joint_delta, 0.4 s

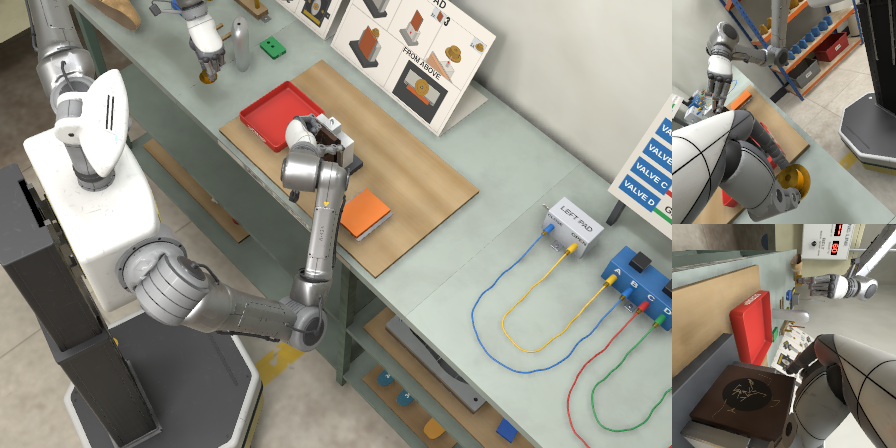R joints 32 12 -21 115 -140 69 109, 578 75 136, 81 20 -55, -20 98 6, 69, tips 9 -8 133, 17 107 136, 7 47 81, -11 43 72. L joints 93 102 -122 107 -35 54 79, 436 402 114, 0 0 -100, -2 100 0, 13, tips 15 -29 134, 17 -68 135, 7 -48 68, -11 -47 60. Torso joints 711. Base. Camera -17 -951 1677, 28 44 -85, 86 -51 2

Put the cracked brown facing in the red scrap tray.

R499500500501499499500493t501507501i500498500m500500500r500500499 L501500500500500500501487t501480494i502519494m500500500r500500500 B500500500
